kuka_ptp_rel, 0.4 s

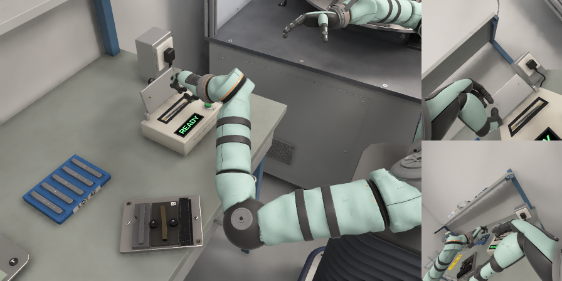R joints 29 77 -7 136 -99 30 -100, 415 -126 266, -8 98 -16, 100 7 -3, 81, tips 13 -10 103, 18 89 104, 3 90 105. L joints 63 42 -39 104 42 -81 82, 642 110 152, 48 -13 -87, -87 5 -49, 4, tips 14 -28 91, 15 -51 91, 5 -36 62. Torso joints 226. Camera 191 734 743, 36 -61 -70, -87 -50 0

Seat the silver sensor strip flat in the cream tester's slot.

R: PTP_REL {A1 0.11, A2 -0.03, A3 -0.10, A4 -0.02, A5 -0.09, A6 0.03, A7 0.06}
L: PTP_REL {A1 -2.58, A2 2.43, A3 1.83, A4 4.65, A5 -1.88, A6 1.11, A7 1.10}
L: GRIP(3.6)
